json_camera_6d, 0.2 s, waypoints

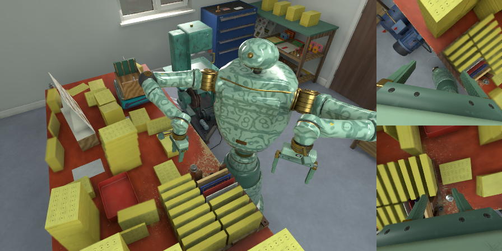R -54 144 1132, -10 78 62, -46 -59 66, 61. L 385 186 869, -7 86 50, -90 -27 34, 110. Base. Camera 1156, -4 -73 -68
{"right": {"position": [-0.054, 0.144, 1.132], "rotation": [-0.883, 0.216, -0.417, -0.459, -0.590, 0.665], "gripper": 0.061}, "left": {"position": [0.385, 0.186, 0.869], "rotation": [-0.430, 0.429, -0.794, -0.900, -0.269, 0.342], "gripper": 0.110}, "base": [0.000, 0.000, 0.000]}

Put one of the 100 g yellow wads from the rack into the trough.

{"right": {"position": [-0.062, 0.187, 1.145], "rotation": [-0.884, 0.221, -0.413, -0.459, -0.584, 0.669], "gripper": 0.039}, "left": {"position": [0.385, 0.186, 0.870], "rotation": [-0.430, 0.429, -0.794, -0.900, -0.270, 0.342], "gripper": 0.110}, "base": [0.000, 0.000, 0.001]}
